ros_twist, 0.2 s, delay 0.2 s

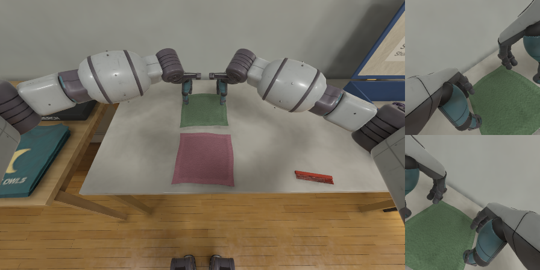R 796 -96 121, -2 4 -100, 100 6 -1, 59, tips 22 18 153, 30 98 154, 6 98 154. L 796 76 124, -1 -3 -100, -100 7 0, 58, tips 21 -19 153, 30 -97 155, 6 -98 155. Base. Head 0 54. Camera 193 0 624, 58 0 -81, 0 -100 0

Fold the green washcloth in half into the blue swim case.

right_twist: {linear: {x: 0.039, y: 0.004, z: -0.111}, angular: {x: 0.00, y: 0.00, z: 0.00}}
right_gripper: {position: 0.056}
right_thumb: {thumb_x: 0.001, thumb_y: 0.000, thumb_z: 0.000}
right_index: {index_x: 0.000, index_y: 0.004, index_z: 0.000}
right_middle: {middle_x: 0.000, middle_y: 0.000, middle_z: 0.000}
left_twist: {linear: {x: 0.044, y: -0.001, z: -0.109}, angular: {x: 0.00, y: 0.00, z: 0.00}}
left_gripper: {position: 0.057}
left_thumb: {thumb_x: 0.000, thumb_y: -0.006, thumb_z: 0.000}
left_index: {index_x: 0.000, index_y: 0.000, index_z: 0.000}
left_middle: {middle_x: 0.000, middle_y: 0.000, middle_z: 0.000}
cmd_vel: {linear: {x: 0.000, y: 0.000}, angular: {z: 0.00}}
head: {pan: 0.00, tilt: 0.00}
